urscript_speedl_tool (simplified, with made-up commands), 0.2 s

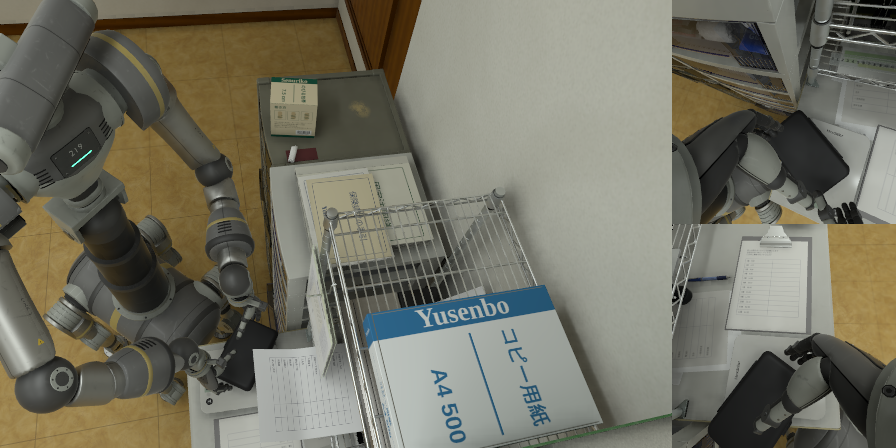R -143 1341 307, 53 69 49, -13 64 -76, 81, tips 13 -11 103, 18 89 104, 4 89 106, -11 90 102, -24 88 86. L -104 1289 409, -13 77 -62, -36 -62 -69, 81, tips 13 11 103, 17 -89 104, 3 -90 105, -10 -90 102, -24 -88 86. Camera 2171, 8 87 49, 100 -10 0

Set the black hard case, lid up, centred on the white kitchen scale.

right: speedl(in_tool([-0.019, 0.043, 0.044, 0.00, 0.00, 0.00]), a=5)
right: rq_move(0)
right: set_thumb([0.000, 0.000, 0.000])
right: set_index([0.000, 0.000, 0.000])
right: set_middle([0.000, 0.000, 0.000])
right: set_ring([0.000, 0.000, 0.000])
right: set_little([0.000, 0.000, 0.000])
left: speedl(in_tool([-0.005, -0.168, 0.026, -0.27, 0.38, 0.17]), a=5)
left: rq_move(0)
left: set_thumb([0.000, 0.000, 0.000])
left: set_index([0.000, 0.000, 0.000])
left: set_middle([0.000, 0.000, 0.000])
left: set_ring([0.000, 0.000, 0.000])
left: set_little([0.000, 0.000, 0.000])
